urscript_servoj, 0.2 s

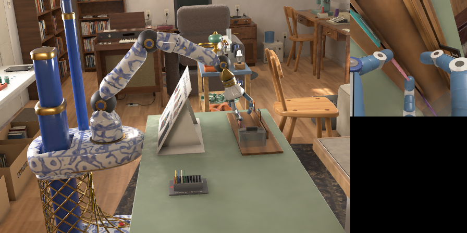R joints 9 35 7 83 -6 42 65, 669 -48 64, 34 -2 -94, 39 -91 17, 49, tips 0 -36 146, 24 14 144, -29 18 146. Torso joints 402. Base. Camera 212 -1922 721, 8 94 -32, 99 -10 -6
servoj([0.1619, 0.6067, 0.1204, 1.4532, -0.0986, 0.7340, 1.1267])
rq_move(167)
set_thumb([0.000, -0.036, 0.146])
set_index([0.024, 0.014, 0.144])
set_middle([-0.029, 0.018, 0.146])
set_torso([0.402])
set_base([0.000, 0.000, 0.0000])

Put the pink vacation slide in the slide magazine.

servoj([0.1620, 0.6005, 0.1209, 1.4466, -0.0970, 0.7463, 1.1253])
rq_move(196)
set_thumb([0.000, -0.027, 0.143])
set_index([0.019, 0.011, 0.142])
set_middle([-0.019, 0.010, 0.142])
